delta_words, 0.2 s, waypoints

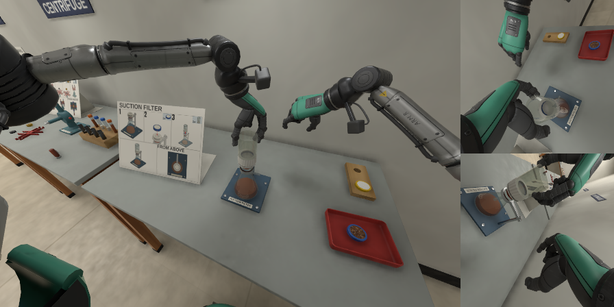R 219 281 461, 13 87 48, -96 0 27, 40, tips 15 9 124, 15 84 125, 6 44 74, -10 40 66, -21 39 60. L 37 257 365, -20 97 -15, -80 -25 -55, 67, tips 15 -6 124, 23 -88 126, 7 -88 126, -10 -40 65, -21 -39 59. Base. Camera 501, -3 64 76, 100 4 0

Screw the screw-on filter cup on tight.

R right 0 open 1i500501500m500500499r500500500l500500500 L right 1 up 1 tipnear 1 ccw 29t500500500i500500500m500500500r500500500l500500500 B500500500
